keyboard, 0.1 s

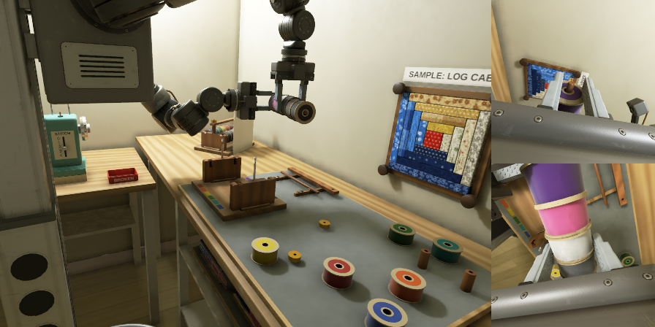R 128 106 864, 0 100 0, 96 0 28, 57. L 98 102 968, 95 0 30, 0 -100 2, 30. Base. Camera 1206, 1 31 95, 100 -4 0

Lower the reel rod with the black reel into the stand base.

R> x10
